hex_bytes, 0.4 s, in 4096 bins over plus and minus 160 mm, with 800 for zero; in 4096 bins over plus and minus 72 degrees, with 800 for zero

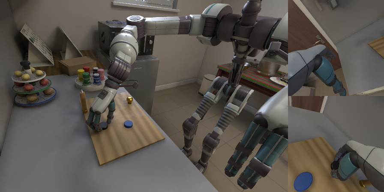R -137 461 475, 0 100 0, -59 0 -80, 37, tips 22 31 153, 30 88 155, 6 88 154. L 247 232 185, 0 100 0, 79 0 62, 119, tips 22 14 152, 30 -130 154, 6 -130 154. Base. Camera 1311, 5 53 85, 100 -10 0

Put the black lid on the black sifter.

7D77D9749800800800D248018138038007F18028007EC801800800800800800800000800800800800800800800800800800800800
